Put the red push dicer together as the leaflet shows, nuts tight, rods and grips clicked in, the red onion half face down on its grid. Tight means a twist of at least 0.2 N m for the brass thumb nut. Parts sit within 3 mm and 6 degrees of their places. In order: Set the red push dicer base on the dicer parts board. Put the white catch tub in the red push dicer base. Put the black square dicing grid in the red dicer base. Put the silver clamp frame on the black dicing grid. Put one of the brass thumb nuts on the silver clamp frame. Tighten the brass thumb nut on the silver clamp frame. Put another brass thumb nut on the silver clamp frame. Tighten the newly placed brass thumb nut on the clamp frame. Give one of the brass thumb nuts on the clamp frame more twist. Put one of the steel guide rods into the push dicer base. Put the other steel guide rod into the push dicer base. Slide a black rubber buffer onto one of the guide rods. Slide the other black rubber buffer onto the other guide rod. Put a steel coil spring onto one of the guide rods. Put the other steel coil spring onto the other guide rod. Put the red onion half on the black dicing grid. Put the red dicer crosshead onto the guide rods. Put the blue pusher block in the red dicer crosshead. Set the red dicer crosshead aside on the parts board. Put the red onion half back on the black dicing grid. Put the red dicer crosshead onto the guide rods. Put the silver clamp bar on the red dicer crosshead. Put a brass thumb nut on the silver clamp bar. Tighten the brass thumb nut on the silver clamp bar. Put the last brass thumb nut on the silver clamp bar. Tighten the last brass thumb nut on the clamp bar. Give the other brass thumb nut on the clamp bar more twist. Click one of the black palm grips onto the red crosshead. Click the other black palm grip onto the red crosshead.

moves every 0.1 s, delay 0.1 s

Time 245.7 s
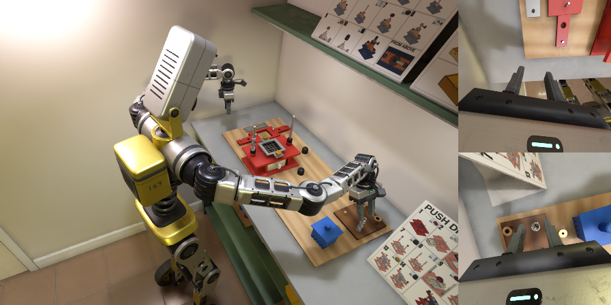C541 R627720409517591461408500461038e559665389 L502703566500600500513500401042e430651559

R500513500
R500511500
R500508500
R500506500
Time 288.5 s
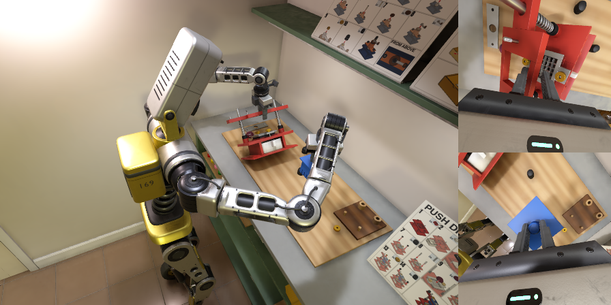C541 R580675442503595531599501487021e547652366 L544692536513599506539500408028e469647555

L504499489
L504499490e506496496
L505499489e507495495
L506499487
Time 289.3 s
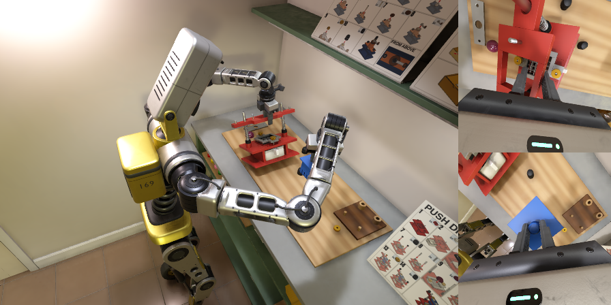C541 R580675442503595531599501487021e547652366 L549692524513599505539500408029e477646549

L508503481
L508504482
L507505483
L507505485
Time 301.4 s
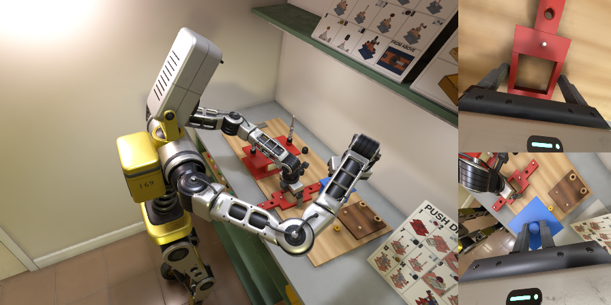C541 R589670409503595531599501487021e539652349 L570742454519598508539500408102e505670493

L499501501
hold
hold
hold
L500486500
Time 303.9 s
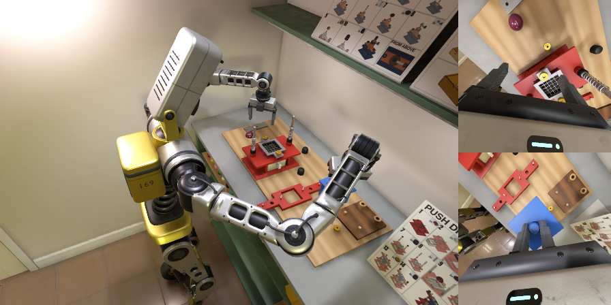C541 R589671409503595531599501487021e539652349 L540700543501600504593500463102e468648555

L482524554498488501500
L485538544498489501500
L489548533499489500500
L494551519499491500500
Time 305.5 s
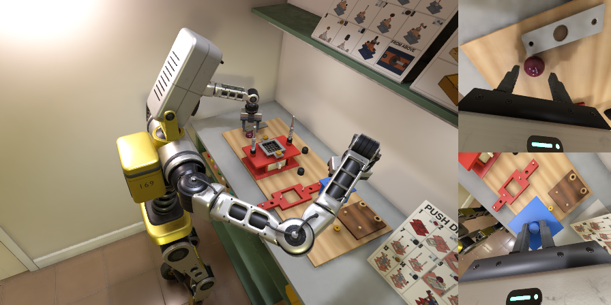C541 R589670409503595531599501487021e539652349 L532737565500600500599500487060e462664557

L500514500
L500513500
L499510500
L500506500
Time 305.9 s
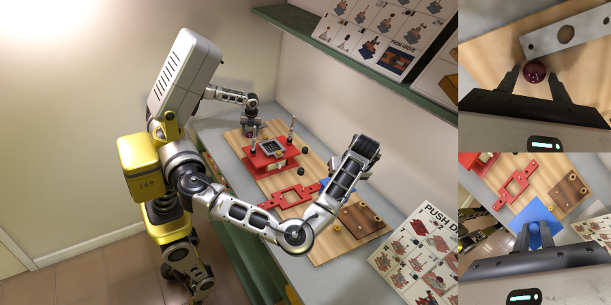C541 R589670409503595531599501487021e539652349 L532743565500600500599500487060e463667556

hold
hold
hold
L500501500500500500486
hold
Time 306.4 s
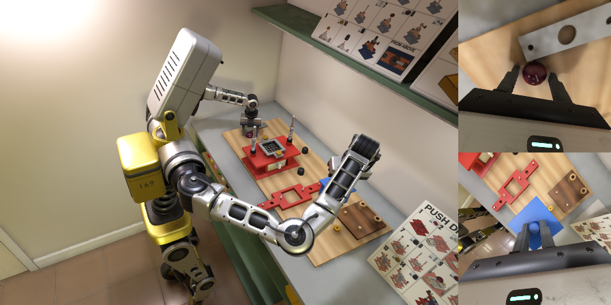C541 R589670409503595531599501487021e539652349 L532743565500600500599500487059e464667556

hold
hold
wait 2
L500494500
L500487500
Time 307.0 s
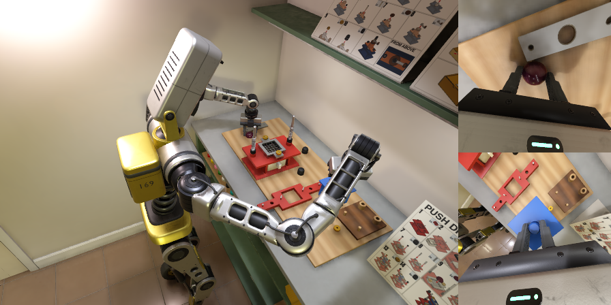C541 R589671409503595531599501487021e539652349 L532742565500600500599500487048e464667556

L500478500
L500471500500501500500
L500466500500502500500
L500476500e497487503
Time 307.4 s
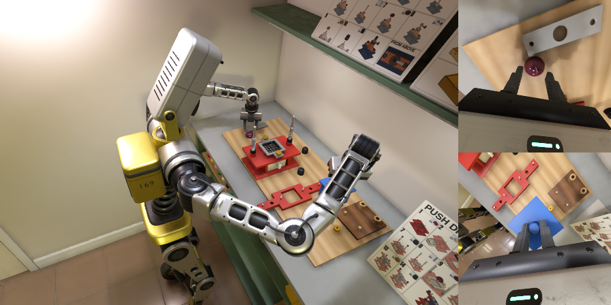C541 R589670409503595531599501487021e539652349 L532731565500600500599500486046e462662558

Re500498500
hold
hold
hold
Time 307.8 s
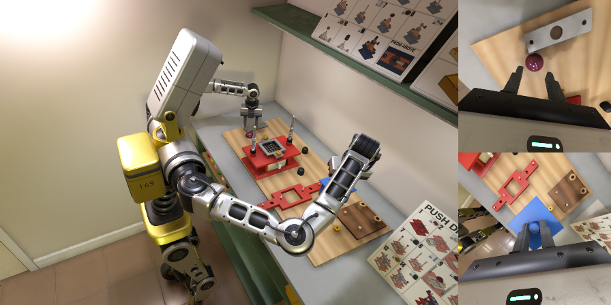C541 R589670409504595531599501487021e539651349 L532728565500600500599500485046e462660558

L500506500500500500514
R500499500 L499512501
L499517501
L500519500
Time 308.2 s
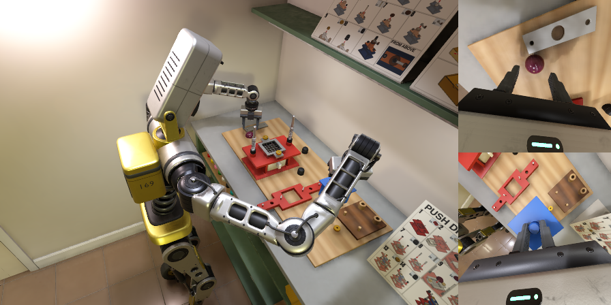C541 R589670409503595531599501487021e539651349 L532733565500600500599500485060e462662558

L500519500
L500518500
L500515500
L500512500
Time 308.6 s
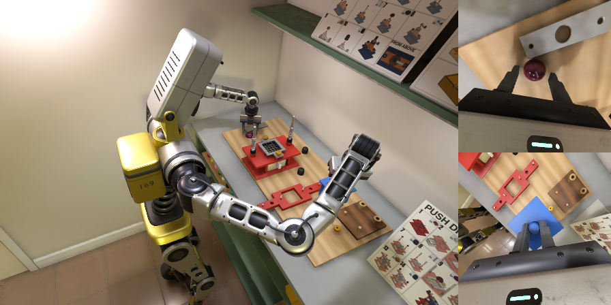C541 R589670409504595531599501487021e539651349 L532741565500600500599500485060e463666557

L500509500
L500506500
L500503500
hold
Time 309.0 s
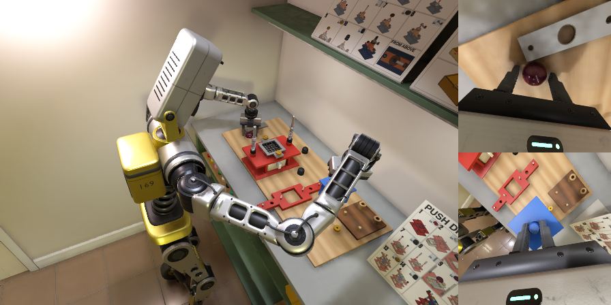C541 R589670409504595531599501487021e539651349 L532743565500600500599500485060e464667556

hold
L500501500500500500485
hold
hold
hold
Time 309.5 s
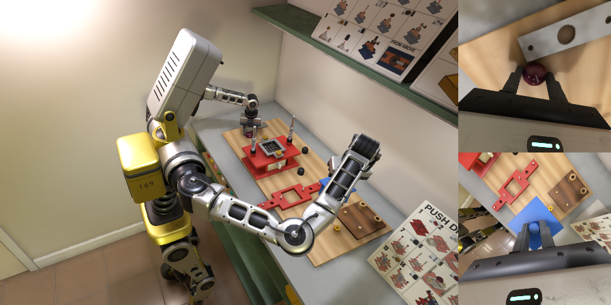C541 R589670409504595531599501487021e539651349 L532743565500600500599500486048e464667556

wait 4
L500494500
L500486500
L500477500
L499472500500501500500
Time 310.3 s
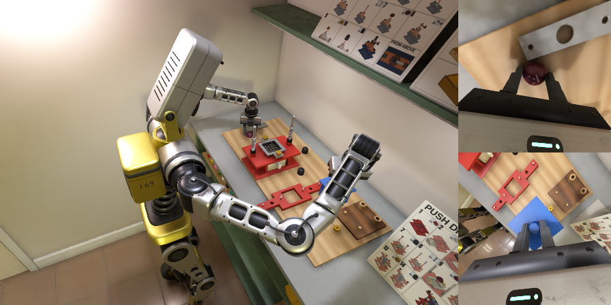C541 R589670409503595531599501487021e539651349 L532739565500600500599500485047e463665557

L500465500500502500500e496482504
L500460498500503500500
L503459492500504500500
L506462485500504501500
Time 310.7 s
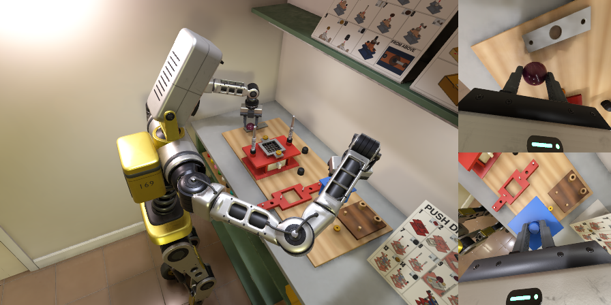C541 R589670409503595531599501487021e539651349 L532724565501600500598500482047e461658559

L510469474500504501500
L513476466500505500500
Re500499500 L515484462499505500500e516491492
L516489460499505500500
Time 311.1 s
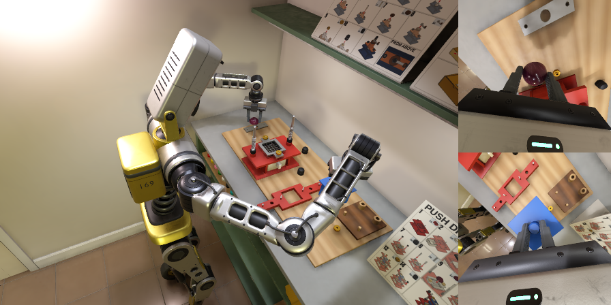C541 R589670409503595531599501487021e539651349 L537711553500600500597500475047e466653556

L517492458500505500500
L517494458500505500500
L516496459500505500500
L516499459500504500500
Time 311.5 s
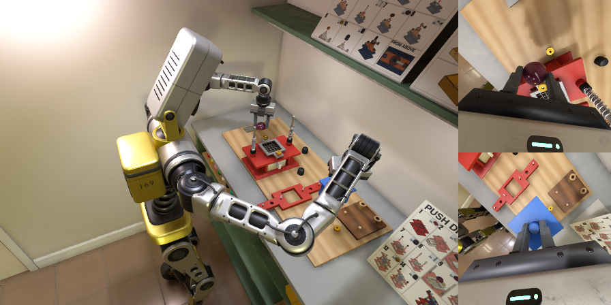C541 R589670409503595531599501487021e539651349 L544708535500600500595500468047e475652551

L516501459500504500500e523498482
L515503460499504500500e521499482
L513506466499503499500e518503484
L510511473500502499500e515505486
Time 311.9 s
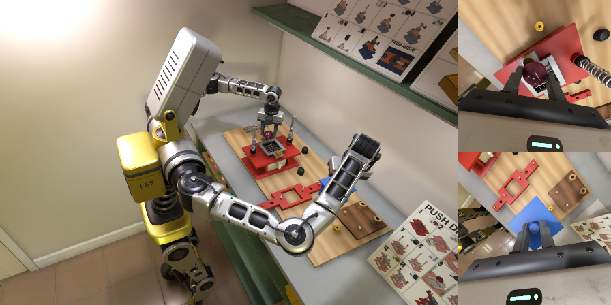C541 R589670409503595531599501487021e539651349 L551709517500600500593500462047e484653543

L506514484
L503515493500501500500
L501510499
L500503500
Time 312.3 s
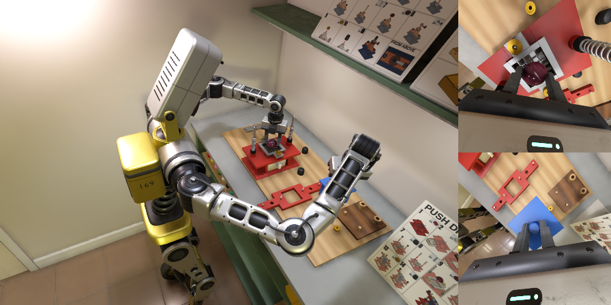C541 R589670409504595531599501487021e539651349 L553715511500600500592500461047e487655540

hold
hold
L500503500
L499507499
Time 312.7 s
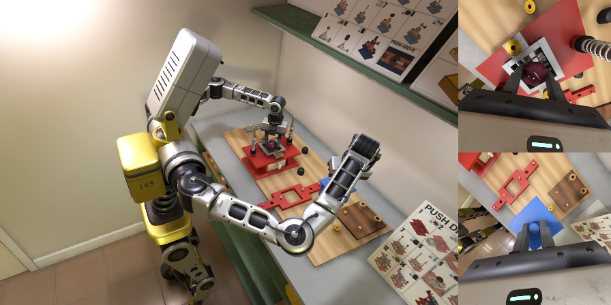C541 R589670409503595531599501487021e539651349 L553715511500600500592500461047e487655540

L499509499
L499508500
L500506501
L500504501
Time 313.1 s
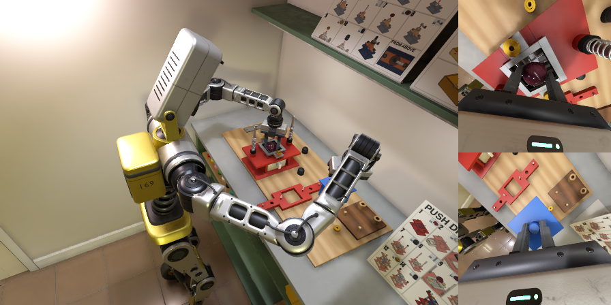C541 R589670409503595531599501487021e539651349 L553718511500600500592500461047e487657540

L500504500
hold
hold
L500494500
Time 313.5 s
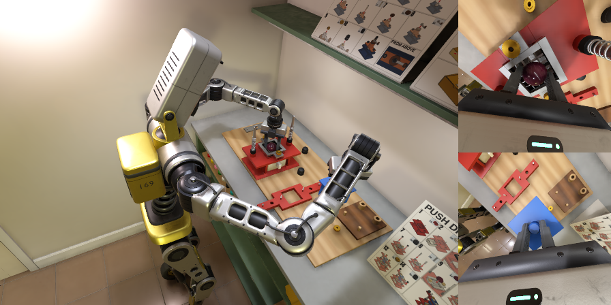C541 R588670409504595531599500487021e539651349 L553719511501600500592499461047e487657540

L499486500
L500487500
hold
hold
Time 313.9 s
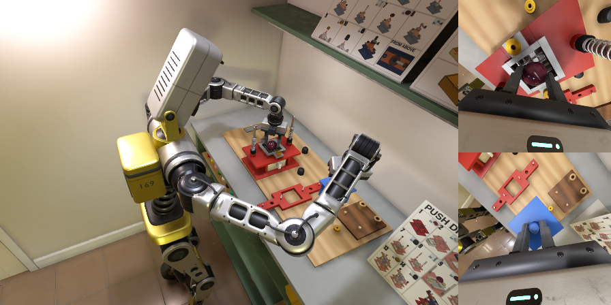C541 R589670409503595531599501487021e539651349 L553715511500600500592500461047e487656541

hold
hold
L500503500
L500507501
L500509501
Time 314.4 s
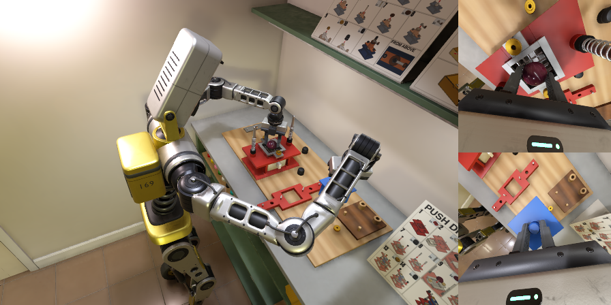C541 R589670409504595531599501487021e539651349 L553716511500600500592500461047e487656541

L500508500
L500506500
L500504500
L499503500
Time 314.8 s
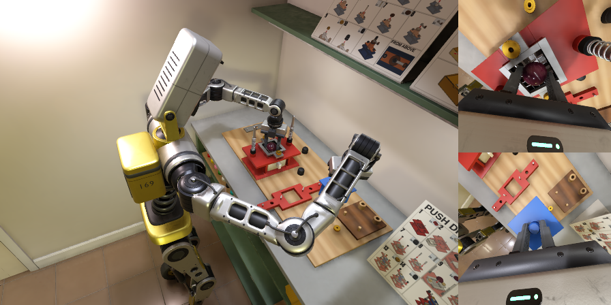C541 R589670409504595531599501487021e539651349 L553718511500600500592500461047e487658540

hold
hold
L499494500
L499486500
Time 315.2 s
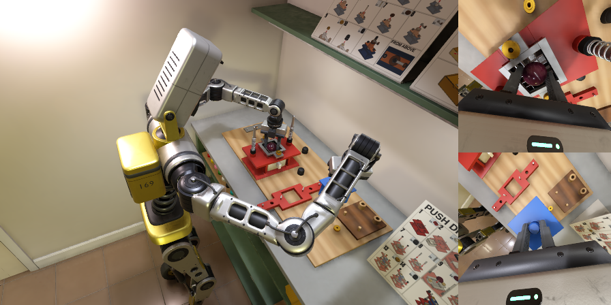C541 R589670409504595531599501487021e539651349 L553718511501600500592499461047e487657541

L500486500
hold
hold
hold
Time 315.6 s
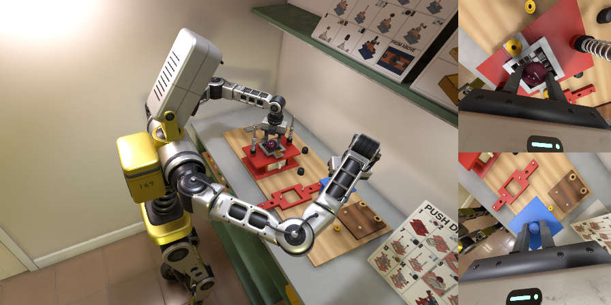C541 R589670409503595531599501487021e539651349 L553714511500600500592500461047e487656541

hold
hold
L500501500
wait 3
L500503499
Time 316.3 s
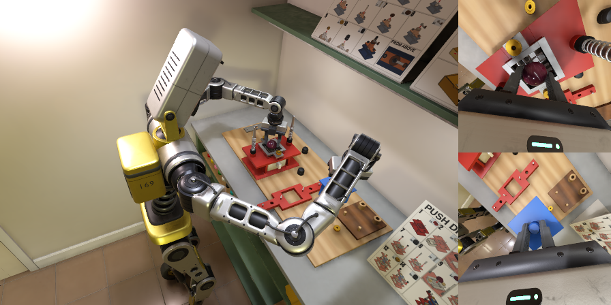C541 R589670409503595531599501487021e539651349 L553715511500600500592500461047e487656541

L500507499e501499499
L500509500
L500507500
L500507500
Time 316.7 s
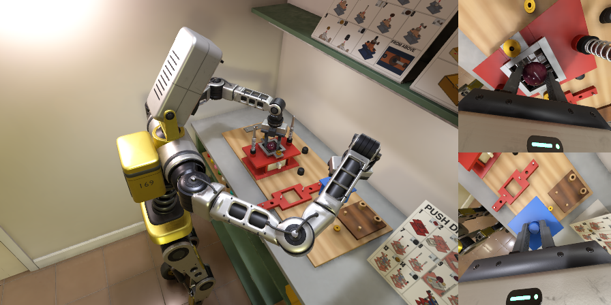C541 R589670409503595531599501487021e539651348 L553718511500600500592500461047e487657540

L500504500
L500503500
L499504500501500500500
hold
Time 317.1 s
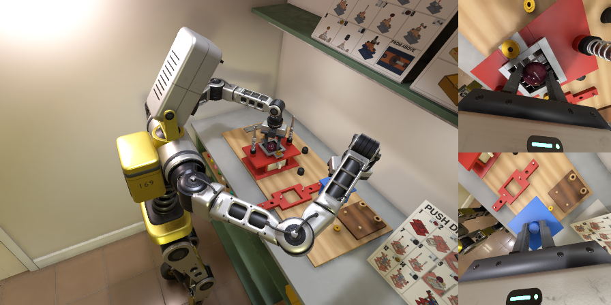C541 R588670409504595531599501487021e539651348 L553719511501600500592499461047e487657540

hold
L499494500
L499486500
L500486500
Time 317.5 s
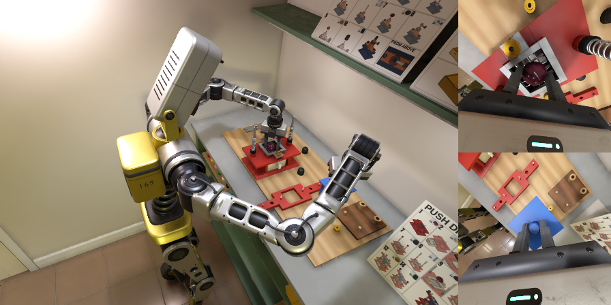C541 R589670409503595531599501487021e539651348 L553716511501600501592500461047e487656540

hold
hold
hold
L500503500
L500506500
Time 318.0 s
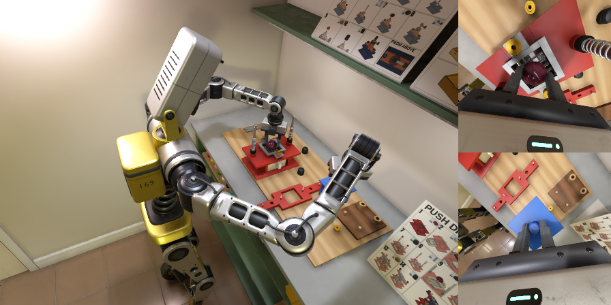C541 R589670409503595531599501487021e539651348 L553715511501600501592500461047e487655541

L500508500
L500507500
L499505500
L499503500
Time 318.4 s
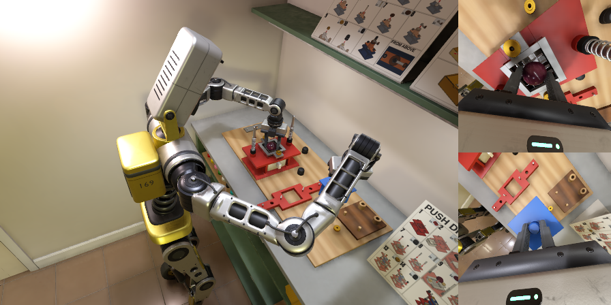C541 R589670409503595531599501487021e539651348 L553718511501600501592500461047e487657540

L500502500
hold
L500501500
hold
